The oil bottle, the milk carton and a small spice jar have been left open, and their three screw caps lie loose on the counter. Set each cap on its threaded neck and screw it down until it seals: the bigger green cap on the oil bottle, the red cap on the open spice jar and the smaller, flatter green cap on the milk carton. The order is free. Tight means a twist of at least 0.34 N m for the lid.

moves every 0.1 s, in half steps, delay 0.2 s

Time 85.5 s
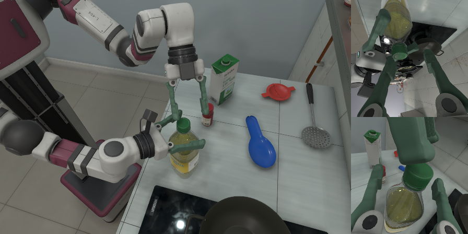C554 R504629332584524549551500414100e400614318 L503612330512582444598500520058e460608390

hold
hold
hold
hold
hold
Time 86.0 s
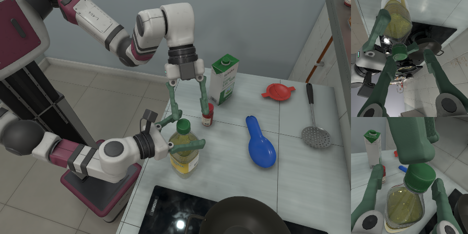C554 R504629332584524549551500414100e400614318 L503612330512582444598500520058e460608390

hold
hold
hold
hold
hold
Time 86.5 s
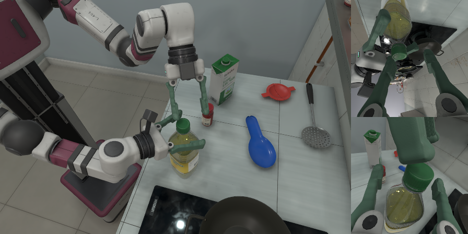C554 R504629332584524549551500414100e400614318 L503612330512582444598500520058e460608390

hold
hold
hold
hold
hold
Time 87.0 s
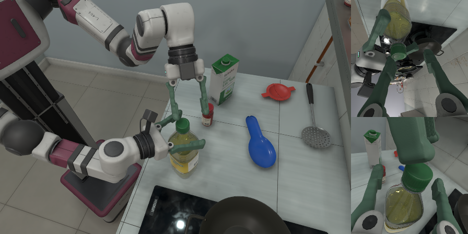C554 R504629332584524549551500414100e400614318 L503612330512582444598500520058e460608390

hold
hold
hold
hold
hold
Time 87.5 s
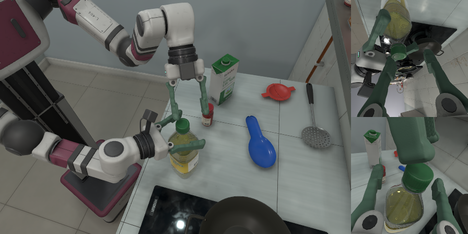C554 R504629332584524549551500414100e400614318 L503612330512582444598500520058e460608390

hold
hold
R491508494500498500500 L491498491500504500500
R481518487 L481498484500510500500
R478526484500496500500 L476500480501512502500
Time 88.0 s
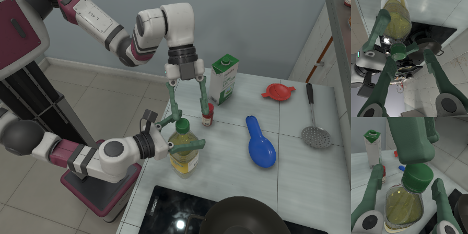C554 R504629332584524549551500414100e400614318 L503612330512582444598500520058e460608390

R480532485500494500500 L477502482501512502500
R485532489500494500500 L486508488500508500500
R492530496501494502500 L494516495
R500522500500496500500 L497522500500502500500
R501516502500498500469 L500524500500502500460
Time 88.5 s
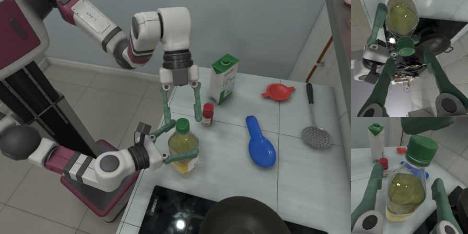C554 R499637328581524553555500416100e398615316 L498613326506582443599500510058e458609386

R500508500500498500500 L500518500500500500460
R500502500 L500512500500500500460
hold
L498502501500500500460
L498500501500500500460
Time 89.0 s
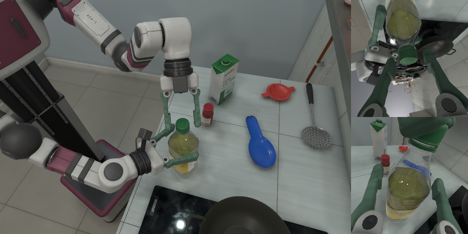C554 R499640328580524555556500417100e400613315 L498618326505582443600500510054e456611387

L500498500500500500462
hold
hold
hold
L500498500
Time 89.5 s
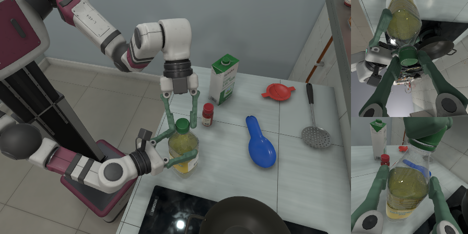C554 R499640328580524555556500417079e400613315 L498618326505582443600500509035e456611387

hold
hold
L500498500500518500500
R500502503500500500495 L498498501498538501500
L497498500498542501500
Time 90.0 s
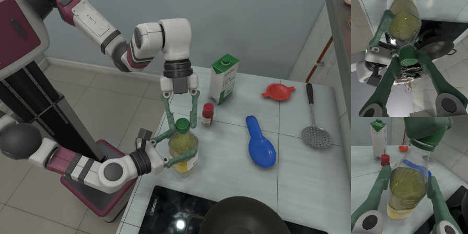C554 R499640328580524555556500417073e399613315 L498618326504582443600500508035e457610387

R500500503 L496498501498534501500
R497500502 L496498501500524500500
hold
hold
hold
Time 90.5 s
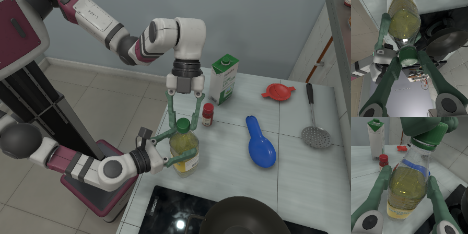C554 R499640329582524552554500416072e399614316 L498618326490582443599500483035e461606389

hold
hold
R496500501500494500528
L497498502500506500500
hold
